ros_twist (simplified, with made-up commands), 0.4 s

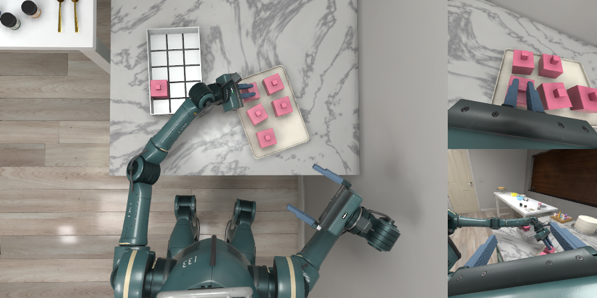R 351 -208 341, 44 89 -14, 87 -39 30, 110. L 645 -81 66, 28 -74 -62, -94 -35 -1, 17. Base. Camera 407 13 1095, 3 -2 -100, 8 -100 2

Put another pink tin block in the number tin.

right_twist: {linear: {x: 0.000, y: 0.000, z: 0.000}, angular: {x: 0.00, y: 0.00, z: 0.00}}
right_gripper: {position: 0.110}
left_twist: {linear: {x: 0.028, y: 0.050, z: 0.122}, angular: {x: -0.01, y: 0.00, z: 0.32}}
left_gripper: {position: 0.011}
cmd_vel: {linear: {x: 0.000, y: 0.000}, angular: {z: 0.000}}
